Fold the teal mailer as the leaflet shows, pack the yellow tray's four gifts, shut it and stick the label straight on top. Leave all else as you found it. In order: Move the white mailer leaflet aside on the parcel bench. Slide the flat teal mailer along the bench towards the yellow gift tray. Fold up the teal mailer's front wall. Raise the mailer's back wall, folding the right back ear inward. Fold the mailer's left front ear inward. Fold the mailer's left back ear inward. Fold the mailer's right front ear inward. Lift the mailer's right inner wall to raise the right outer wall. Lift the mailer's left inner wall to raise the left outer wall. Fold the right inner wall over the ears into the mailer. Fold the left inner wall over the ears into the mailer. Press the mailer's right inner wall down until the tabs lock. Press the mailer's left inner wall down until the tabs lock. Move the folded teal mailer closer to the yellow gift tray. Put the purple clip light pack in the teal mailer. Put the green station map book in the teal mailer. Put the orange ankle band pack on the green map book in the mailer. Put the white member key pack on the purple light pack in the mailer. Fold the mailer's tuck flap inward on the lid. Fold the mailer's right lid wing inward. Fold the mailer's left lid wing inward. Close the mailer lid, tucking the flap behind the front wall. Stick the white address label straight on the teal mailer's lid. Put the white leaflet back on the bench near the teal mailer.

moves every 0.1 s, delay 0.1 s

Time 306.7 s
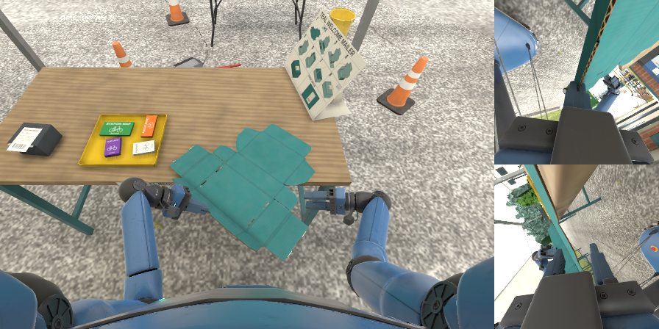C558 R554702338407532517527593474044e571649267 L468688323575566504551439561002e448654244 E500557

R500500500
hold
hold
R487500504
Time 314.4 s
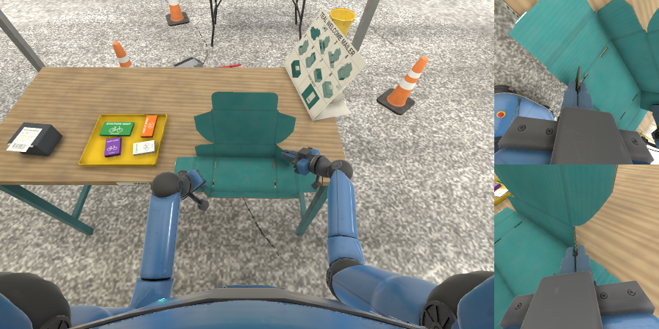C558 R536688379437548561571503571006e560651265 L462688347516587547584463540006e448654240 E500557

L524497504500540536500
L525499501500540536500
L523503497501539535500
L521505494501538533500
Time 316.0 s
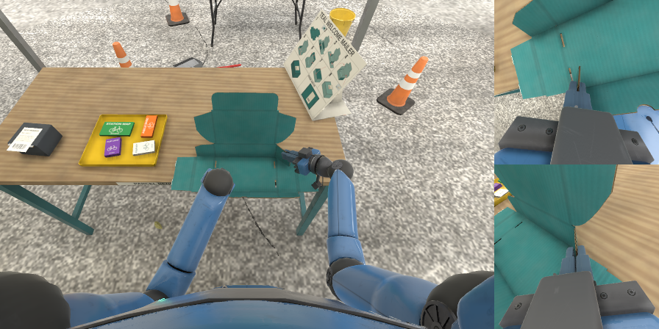C558 R536688379437547561570503571006e560651266 L475687348489588546590528467002e451653249 E500557

L479500504499465469500
L482502501500471475500
L489502500500483485500
L496502501500494495500
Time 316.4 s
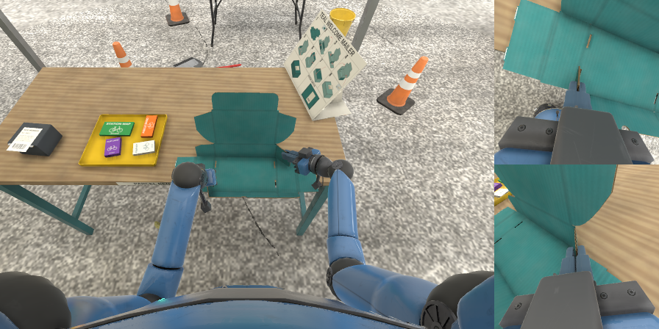C558 R537689379437548561570503571006e560651265 L467687349506589544598487513009e449654247 E500557

hold
hold
hold
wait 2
L498480489
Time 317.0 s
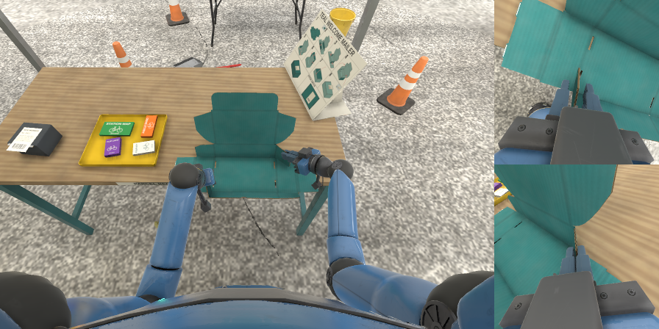C558 R536689379437548561570503571006e560651265 L466687349507589545598485515026e449654246 E500557

L497461480
L497465483
L497478490499502500500
L495490501497507501500
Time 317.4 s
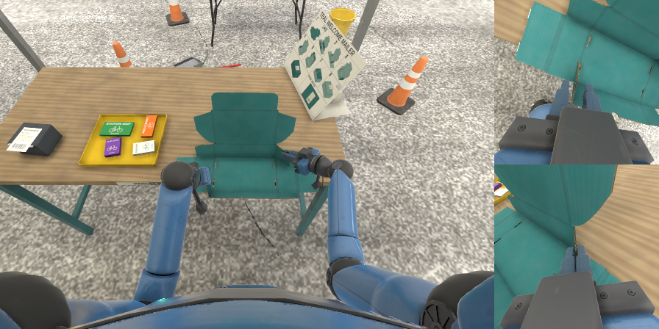C558 R536689379437548561570503571006e560651265 L465675343507589545598485515026e449654244 E500557

L492500511496513502522
L486508519494522503500
L481512526493529503500
L479513530494534501500
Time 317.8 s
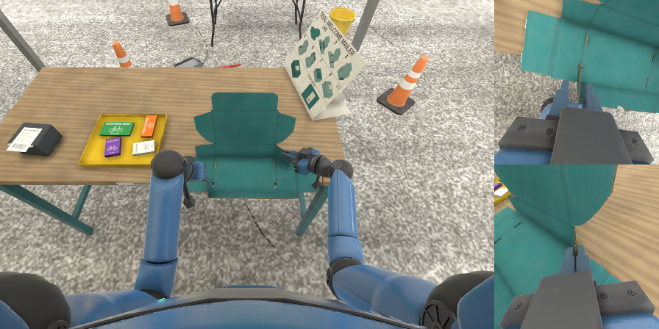C558 R536688379436548561570503571006e560651265 L461674347513592537599488495026e449653252 E500557

L478513532495536499500
L477512534498536496500
L478512534501536494500
L480512533504533492500
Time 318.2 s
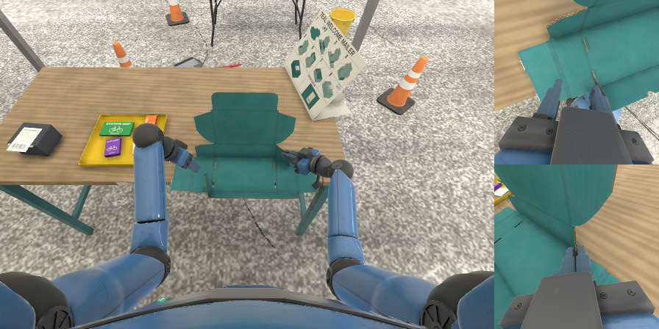C558 R537688379437548561570503571006e560651265 L452680361530593519582484446048e444648274 E500557

L483512533506530490500
L491514533506524491500
L501516532506517493500
L513516527504510496500
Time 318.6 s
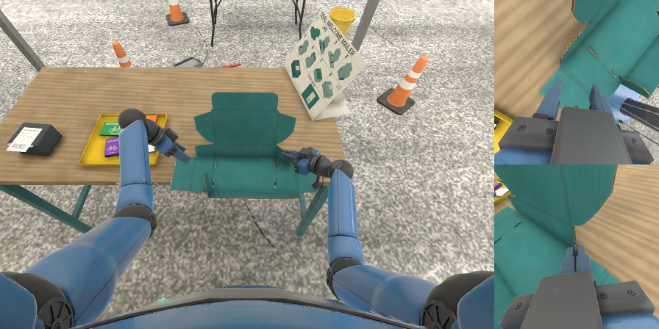C558 R537688379437548561570503571006e560651265 L445686376549587507547480414048e435636294 E500557

L524514520502505499500
L530509512501502500500
L532505505501500500460
L525502497501499500460
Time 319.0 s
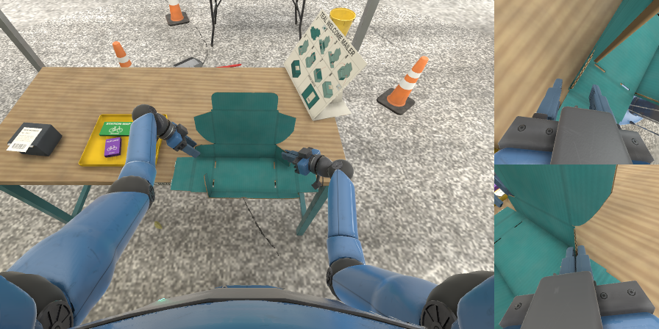C558 R537688379436548561570503571006e560651265 L453691385554584504537481409048e436626305 E500557

L511501489500500500460
L501500490500500500500
L499500495500500500460
L500500499500500500471
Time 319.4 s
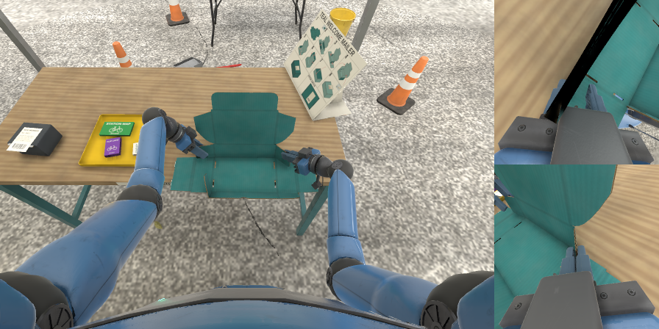C558 R536688379436548561570503571006e560651265 L460692383553584505537482409029e440631301 E500557

hold
hold
hold
R500500500501501500500 L502500497501488502500
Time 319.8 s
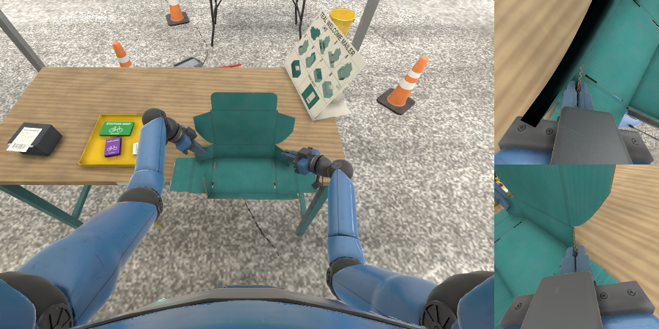C558 R536688379436548561570503571006e560651265 L460692382553584505537482409006e440631301 E500557

R500501500502501500500 L505499492502475505500
R501501500503500500500 L508499488502466506500
R501501500504500500500 L511499488503461506500
R501501501504500500500 L513500490503458506500
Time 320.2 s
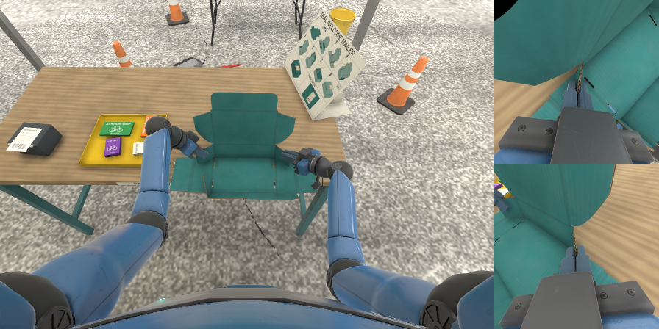C558 R536689379436546562570501571006e560651265 L462691379543587524566488426006e444642286 E500557

R500501501504500500500 L515501492503458506500
R500501501503500500500 L514501496503463505500
R500502502503500500500 L512501499503470503500
R500502502503500500500 L511501500502474502500
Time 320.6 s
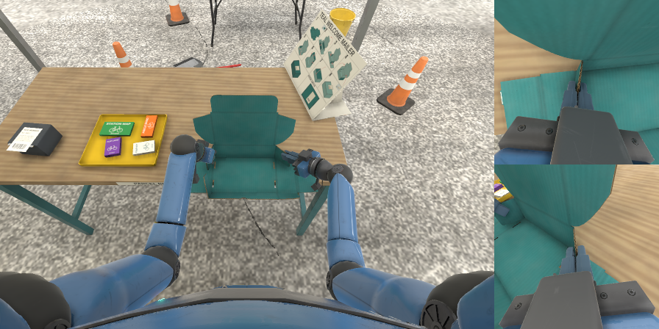C558 R537689379436543564570497571006e560651264 L467691376512588546598498478006e451649270 E500557

L510501499502475502500
R499502502502501500500 L512502501502469503500
R500502501503501500500 L515502504502461503500
R500502501504500500500 L516502506503458503500
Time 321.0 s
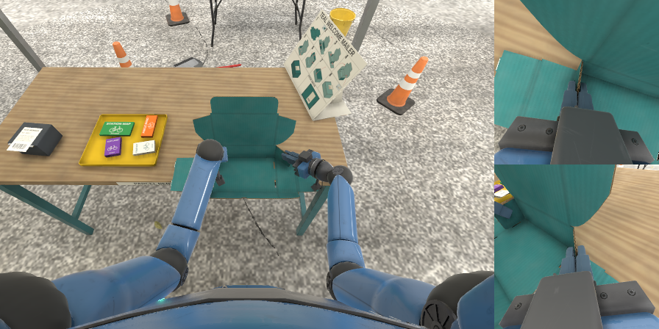C558 R537689379436541566570495571006e560651263 L471691376488586549598501522006e457649271 E500557

R500502502504500500500 L515502508503459502500
R499502502503500500500 L512502509503462501500
R499502501503500500500 L509501509502468501500
L506501506501479501500
